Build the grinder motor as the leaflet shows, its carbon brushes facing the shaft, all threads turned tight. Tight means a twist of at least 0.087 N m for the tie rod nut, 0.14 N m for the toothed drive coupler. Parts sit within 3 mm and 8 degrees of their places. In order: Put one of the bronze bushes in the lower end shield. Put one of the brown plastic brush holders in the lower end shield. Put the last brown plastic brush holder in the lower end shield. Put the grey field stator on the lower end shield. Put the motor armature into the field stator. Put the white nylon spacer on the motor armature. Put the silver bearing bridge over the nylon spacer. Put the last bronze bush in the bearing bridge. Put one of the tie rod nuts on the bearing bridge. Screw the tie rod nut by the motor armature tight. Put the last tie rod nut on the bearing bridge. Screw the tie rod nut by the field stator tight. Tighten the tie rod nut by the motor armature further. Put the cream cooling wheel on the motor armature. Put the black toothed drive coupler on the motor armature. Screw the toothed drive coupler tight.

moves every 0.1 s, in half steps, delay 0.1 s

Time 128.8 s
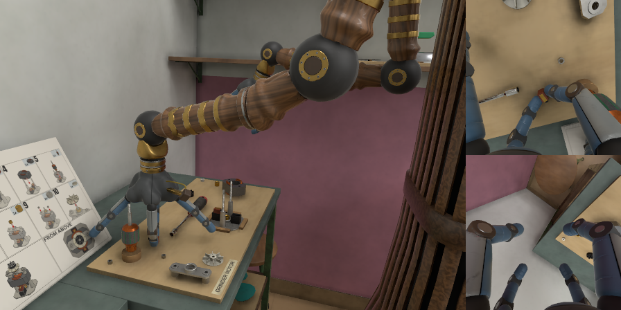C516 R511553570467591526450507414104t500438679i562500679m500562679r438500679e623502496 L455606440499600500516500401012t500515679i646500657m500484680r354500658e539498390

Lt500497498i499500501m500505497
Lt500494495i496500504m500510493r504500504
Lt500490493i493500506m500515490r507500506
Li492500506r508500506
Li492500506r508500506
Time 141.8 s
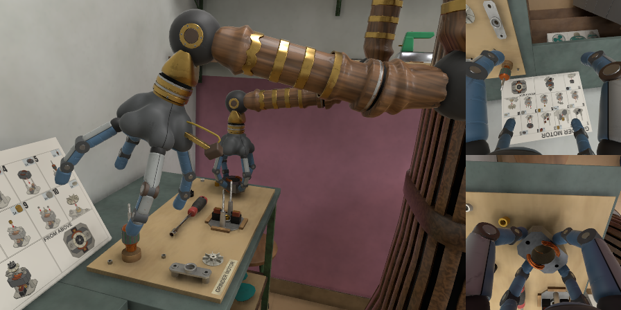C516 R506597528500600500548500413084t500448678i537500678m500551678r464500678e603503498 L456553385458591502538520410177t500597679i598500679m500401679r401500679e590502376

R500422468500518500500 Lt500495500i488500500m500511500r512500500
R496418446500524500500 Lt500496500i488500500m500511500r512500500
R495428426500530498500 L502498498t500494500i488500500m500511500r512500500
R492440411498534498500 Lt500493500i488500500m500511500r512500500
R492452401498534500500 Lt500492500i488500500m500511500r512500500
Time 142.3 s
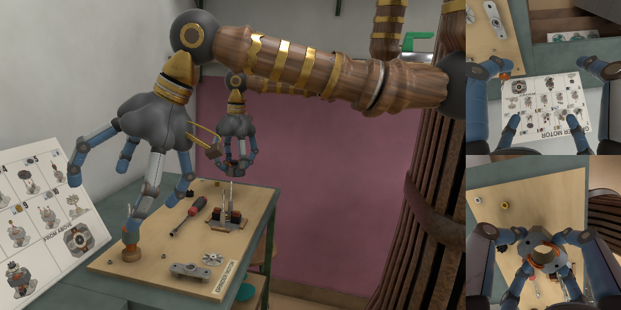C516 R504579512500600500526500403083t500448678i537500678m500550678r464500678e608503497 L457552385458591502538520410150t500588679i580500679m500418679r420500679e590502376

R493462397500534500500 Lt500492500i488500500m500511500r512500500
R493470395498536498500 Lt500491500i488500500m500511500r512500500
R493478395498536498500 Lt500491500i488500500m500512500r512500500
R492484401498534500500 Lt500490500i488500500m500512500r512500500
R494490413498532500500t500523492m500466487r526501487 Lt500491500i488500500m500512500r512500500
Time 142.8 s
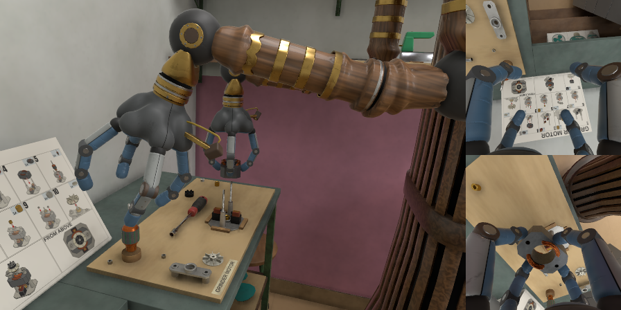C516 R501572482500600500489500401083t500448678i537500678m500551678r464500678e605503495 L457553385458591502538520410115t500572679i560500679m500437679r440500679e590502376

R495496428498530500500 Lt500489500i488500500m500512500r512500500
R498502446500528500500 Lt500488500i488500500m500513500r512500500
R500502466500522500500 Lt500488500i488500500m500513500r512500500
R501498484 Lt500487500i488500500m500513500r512500500
R502496498 Lt500487500i487500500m500513500r512500500
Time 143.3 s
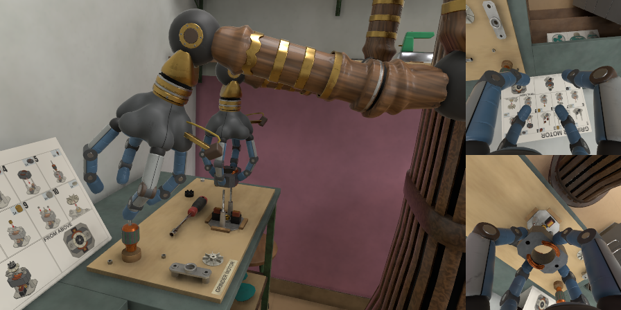C516 R500573471500600501471501404083t500448678i537500678m500551678r464500678e602503493 L456553385458591502538520410080t500555679i543500679m500455679r456500679e590502376

Lt500487500i487500500m500513500r512500500
Lt500487500i487500500m500513500r512500500
Lt500487500i492500500m500513500r512500500
Lt500487499i494500499m500507499r506500499
R504496502 L504496500t500487499i496500499m500505499r505500499
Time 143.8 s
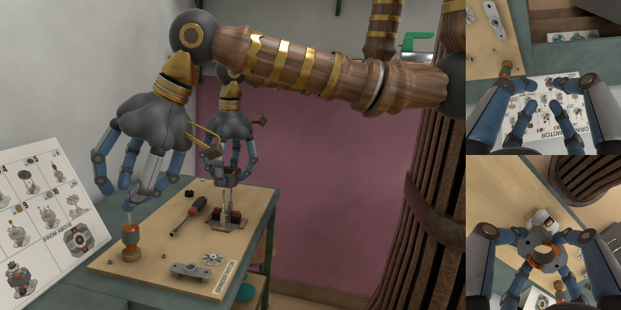C516 R500573471500600500471500404083t500448678i537500678m500551678r464500678e602503493 L457553385458591502538520410041t500533679i528500679m500473680r473500679e590502376

Lt500497499i493500498m500507498r506500498
R502496500 Lt500499500i498500500m500502500r502500500
Lr499500500
R502496500 Lt500495499i496500498m500504498r503500498
Lt500498500i501500500m500499500r499500500
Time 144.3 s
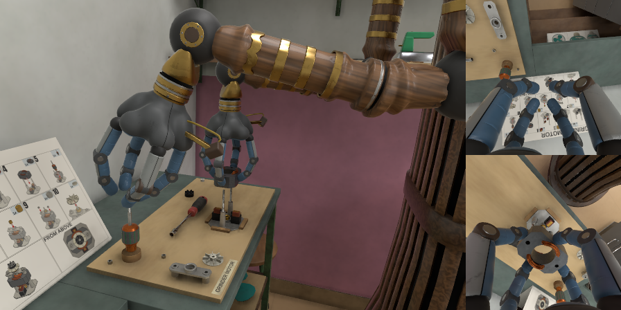C516 R500574471500600500471500404083t500448678i537500678m500551678r464500678e602503493 L457552385458591502538520410030t500527678i523500678m500477678r476500678e590502376

R502500502500502500500 Lt500499500i498500499m500501499r501500500
R502504502 Lt500497498i494500497m500506497r506500498
R502506502 Lt500501500i501500500m500499500r499500500
R502506500 Lt500497499i498500499m500503499r502500499
R502504500 Lt500495498i494500497m500506497r506500497
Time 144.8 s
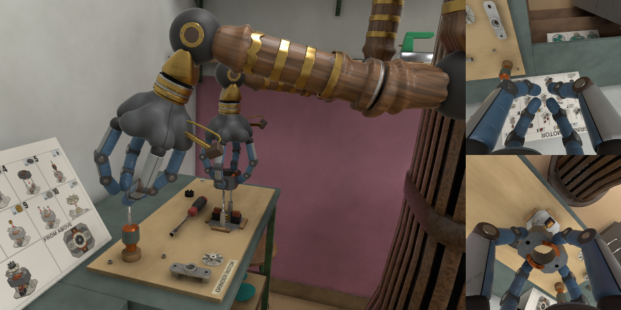C516 R500576472501600500470500404083t500448678i537500678m500551678r464500678e602503493 L457552385458591502538520410026t500525677i521500677m500480677r478500677e590502376

R502504500 Lt500492497i490500495m500510495r510500495
R502504500 Lm500507496
R502502500 Lt500505503i510500505m500490505r491500505
Lt500507504
hold
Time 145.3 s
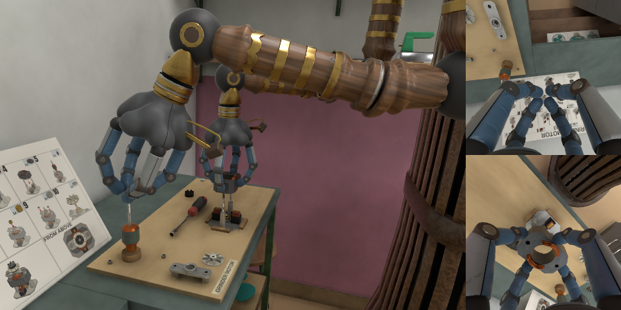C516 R500578472501600500470500404083t500448678i537500678m500551678r464500678e602503493 L457552385458591502538520410026t500524678i522500678m500478678r477500678e590502376

hold
R502504500
R504512500
R504522500
R502528500
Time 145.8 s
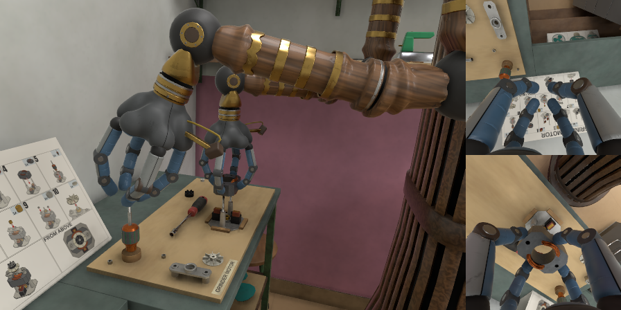C516 R500581472501600500470500404083t500448678i537500678m500551678r464500678e602503493 L457552385458591502538520410029t500525679i524500679m500476679r476500679e590502376

R502532500
R504534500
R502530500
R502524500
R502518500
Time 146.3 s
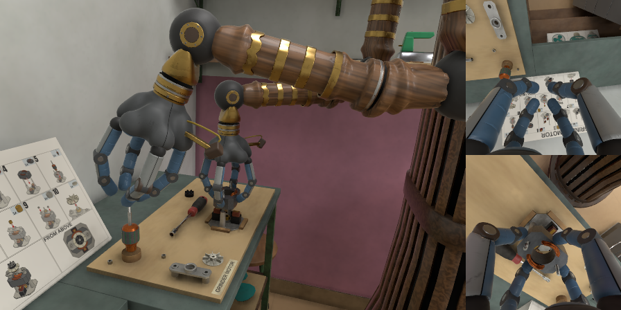C516 R500591472501600500470500404083t500448678i537500678m500551678r464500678e600503493 L457552385458591502538520410029t500525679i524500679m500476679r476500679e590502376

R502512500
R502504500
hold
hold
hold
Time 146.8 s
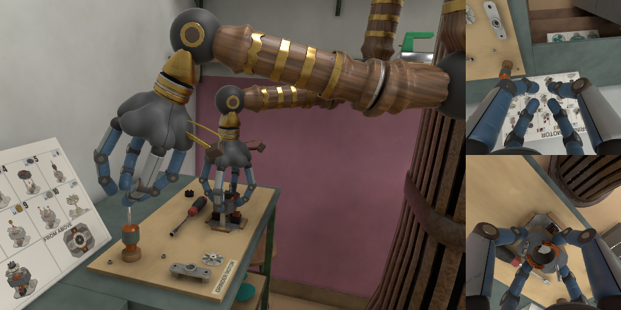C516 R500593472500600500470500404083t500447678i537500678m500550678r464500678e600503493 L457552385458591502538520410029t500525679i524500679m500476679r476500679e590502376

R502502500t500512497i485500494m500482495r513501495 L490500531501500488500
Rt500500501i499500500m500499500r501500500 L480502561500500476500
Rt500499500i501500500m500501500r499500500 L471508576498500474500
Rt500499500i501500500m500501500r499500500 L471518582498500474500
Rt500499499i501500500m500501500r498500500 L472524584500500476500
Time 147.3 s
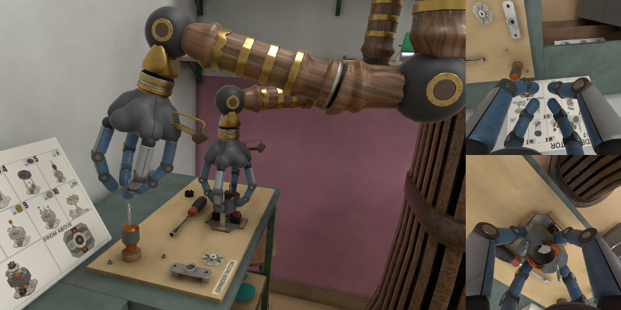C516 R500593472500600500470500404088t500445679i540500679m500552679r462500678e600503493 L452555400475597501541512410029t500525679i524500679m500476679r476500679e571503379

R504498500t500498500i502500500m500502500r498500500 L473526582500500476500
R504488500t500491500i514500500m500509500r487500500 L475532579500500476500
R504478500t500490500i522500500m500511500r479500501 L477538571499500478500
R502470500t500494500i517500500m500507500 L484544555501500482500
R502462500t500499500m500501500r489500500 L490542535501500486500
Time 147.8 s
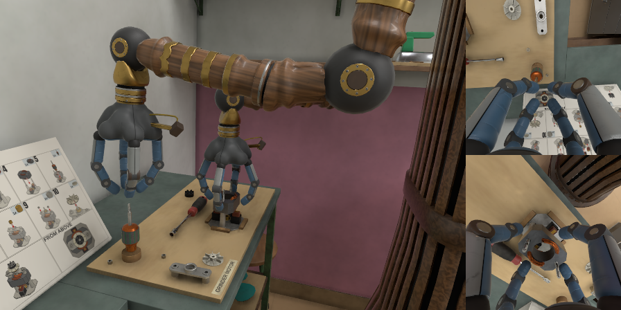C516 R500589472500600500470500404107t500435679i558500679m500562679r444500679e601503493 L446566420495600500543502410029t500525679i524500679m500476679r476500679e547501385

R504448502500504502500t500503500 L497526518501500492500
R506438506500508502500t500504500
R508438529504518504500t500503500
R508442555506528506500
R511450577505532508500
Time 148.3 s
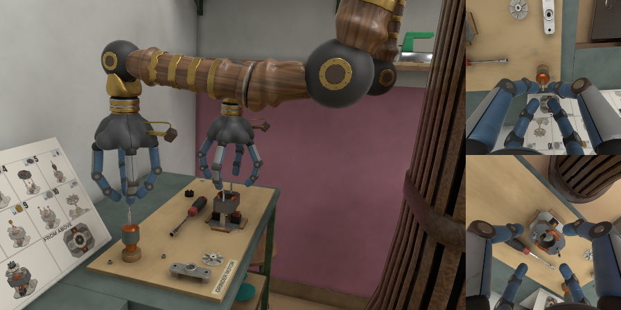C516 R501574478497600502458501409102t500439679i561500679m500561679r440500679e607503495 L445569422499600500543500410029t500525679i524500679m500476679r476500679e544500386

R510458589505532510500
R512466595505532510500 L500498500
R512468599505532510500e529496514
R514470599505530510500
R514472597505528510500
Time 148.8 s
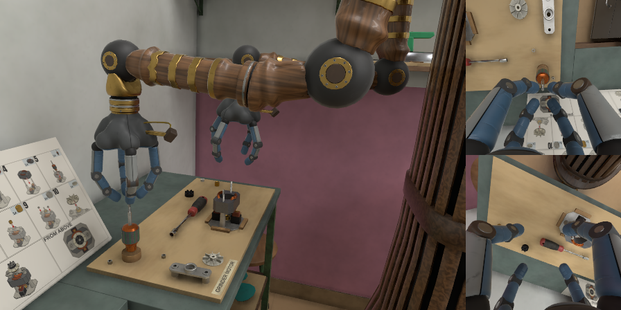C516 R504564503488599508434498425102t500439679i561500679m500561679r439500679e616502498 L445569422499600500543500410029t500525679i524500679m500476679r476500679e544500386

R514476599505530512500
R512476597503530512500
R514478597503528512500
R514480597503528512500
R514480597503530512500
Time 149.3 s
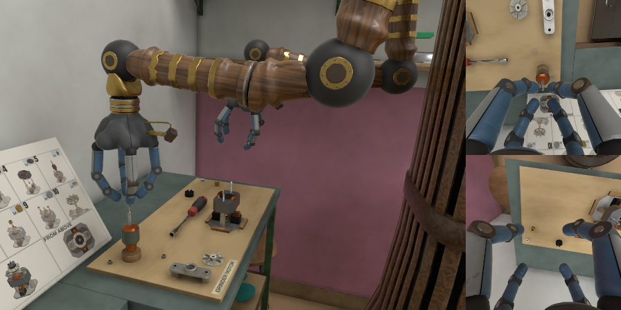C516 R507558531481597515416492446102t500439679i561500679m500561679r439500679e622502498 L445569422499600500543500410029t500525679i524500679m500476679r476500679e544500386

R514482597501530514500
R514484597501530516500
R514484597501530516500
R514484593501530516500
R512488587501530516500
